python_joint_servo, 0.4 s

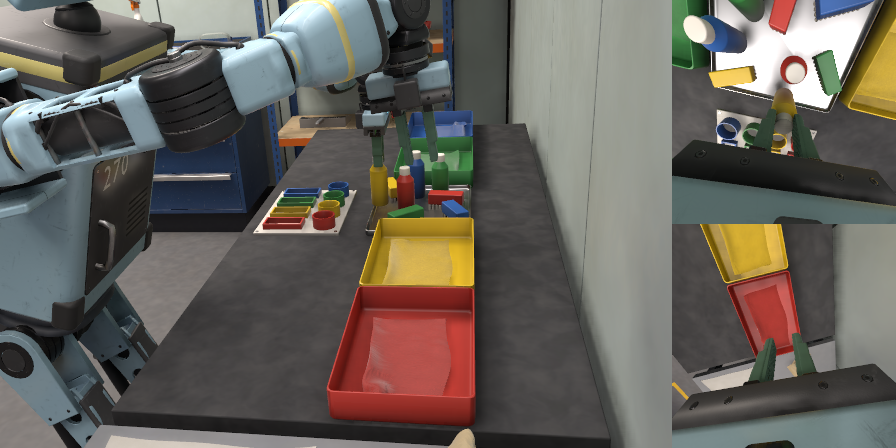R joints 118 17 -85 65 -90 98 -40, 604 -116 321, 13 -1 -99, 99 -4 13, 24. L joints 90 63 -75 92 82 -91 27, 493 417 140, 0 1 -100, -3 -100 -1, 23. Torso joints 474. Base. Camera 632 -1043 618, -16 91 -39, 99 13 -8
right.servo_j([2.063, 0.295, -1.477, 1.131, -1.573, 1.703, -0.695])
right.gripper.move(0.024)
left.servo_j([1.575, 1.096, -1.304, 1.611, 1.429, -1.587, 0.463])
left.gripper.move(0.023)
torso.move(0.474)
base.move(0.000, 0.000, 0.000)

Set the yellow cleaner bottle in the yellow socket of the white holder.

left.servo_j([1.576, 1.208, -1.270, 1.794, 1.468, -1.627, 0.536])
left.gripper.move(0.018)
